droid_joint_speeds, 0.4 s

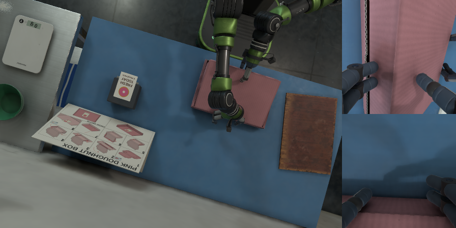R joints -14 30 57 41 -70 82, 685 -7 48, 30 4 -95, 12 -99 0, 73, tips 0 -46 145, 12 44 146, -12 45 146. L joints -45 -8 114 -50 -58 -127, 477 -8 133, 46 0 -89, 89 0 46, 50, tips 0 32 145, 12 -36 146, -12 -36 146. Torso joints 679. Base. Camera 768 -239 1377, -3 -1 -100, -29 96 0

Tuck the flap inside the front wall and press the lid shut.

[0.00, 0.00, 0.00, 0.00, 0.00, 0.00, 0.41, 0.000, -0.002, 0.003, 0.000, 0.000, 0.000, 0.000, 0.000, 0.000, -0.13, -0.11, -0.18, -0.79, 0.19, 0.71, 0.63, 0.000, 0.000, 0.000, 0.000, 0.000, 0.000, 0.000, 0.000, 0.000, 0.000, 0.000, 0.000, 0.000]
